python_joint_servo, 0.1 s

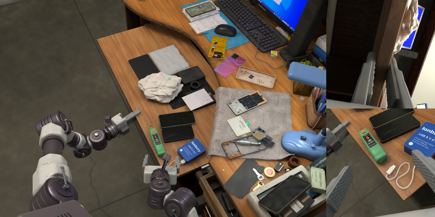R joints 50 -6 -62 104 -54 -62 -95, 457 274 740, 48 69 -55, 82 -57 0, 104. L joints 43 70 -117 75 74 -17 -1, 529 572 646, 99 14 0, 0 0 100, 18. Torso joints 481. Camera 146 -228 1833, 32 51 -80, 84 -54 0
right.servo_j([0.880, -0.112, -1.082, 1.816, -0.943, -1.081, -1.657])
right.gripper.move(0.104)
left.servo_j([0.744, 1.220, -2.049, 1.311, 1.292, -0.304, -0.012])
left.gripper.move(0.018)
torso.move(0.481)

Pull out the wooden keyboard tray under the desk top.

right.servo_j([0.880, -0.117, -1.078, 1.822, -0.956, -1.088, -1.648])
left.servo_j([0.706, 1.242, -2.007, 1.335, 1.292, -0.277, -0.025])
left.gripper.move(0.007)
torso.move(0.480)
